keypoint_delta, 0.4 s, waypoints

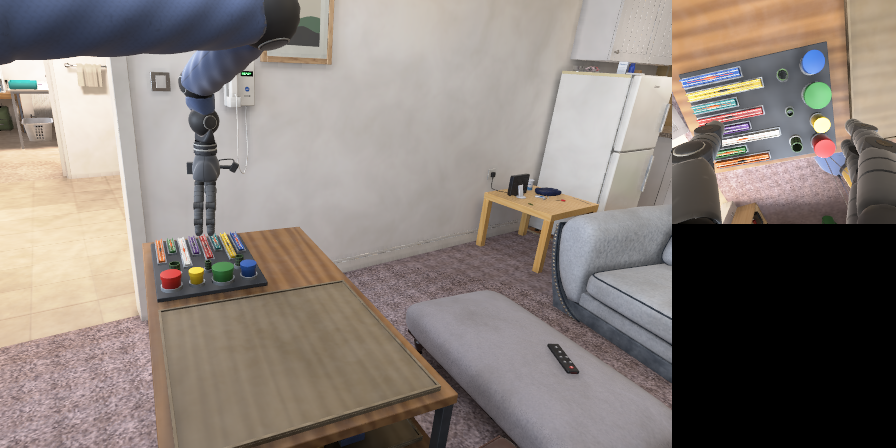R -335 436 1164, -1 100 0, 15 0 -99, 152, tips 0 -91 177, 15 91 178, -15 91 178. Base. Camera 616, 2 35 94, 100 -5 0

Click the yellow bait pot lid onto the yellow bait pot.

R501491511501501498501499498t500499499i500500500m500500500 B500500500
